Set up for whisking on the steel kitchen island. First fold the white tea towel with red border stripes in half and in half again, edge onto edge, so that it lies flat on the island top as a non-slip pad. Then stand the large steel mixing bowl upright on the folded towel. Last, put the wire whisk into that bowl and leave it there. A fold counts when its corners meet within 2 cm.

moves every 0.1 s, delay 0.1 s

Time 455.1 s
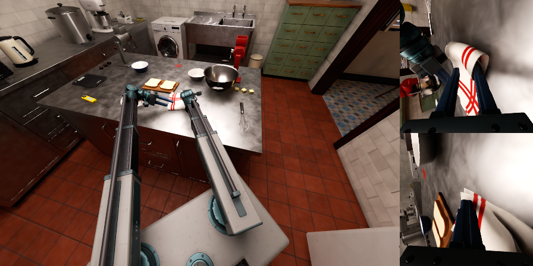C552 R474649455486555582509583445000e491614381 L454645424586549514454587480026e407614392

L500502499500500501500
L500502500500500501500
hold
L500500499
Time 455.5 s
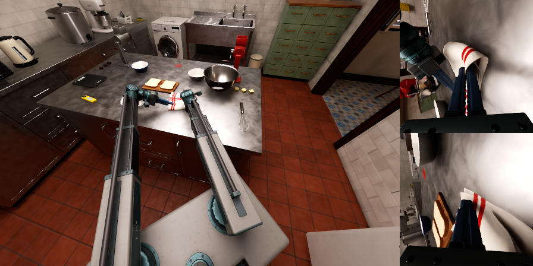C552 R474649455486555582509583445000e491614381 L454646424585550514453586480002e408614391

hold
hold
L500499500500500500500
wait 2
L499496499500500498500
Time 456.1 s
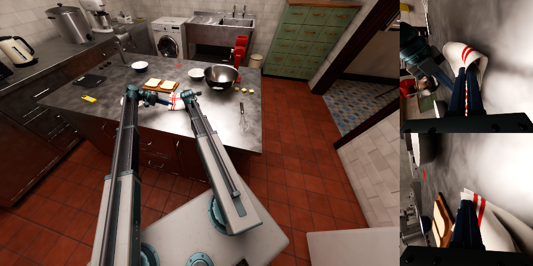C552 R474649455486555582509583445000e491614381 L454646424585550514453586480002e408614391

L498493499501500497500
R500503499498500499500 L497492499501500496500
L498491498500500496500
L498493498500500497500
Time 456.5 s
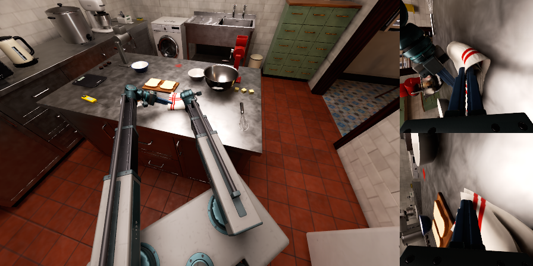C552 R474649455486555582509583445000e491614381 L453643424588546514457588480002e406614391

L499495499501500498500
hold
L500498499500500499500
hold
hold
